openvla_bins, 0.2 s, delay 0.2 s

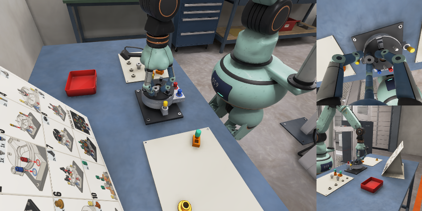R -9 -58 569, -4 73 68, 48 -58 66, 31, tips 0 -24 146, 21 12 146, -20 12 147. Base. Camera 453, 4 -73 -68

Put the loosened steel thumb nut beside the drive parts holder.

128 128 128 128 128 128 40 128 132 128 125 126 128 132 126 128 128 128 128
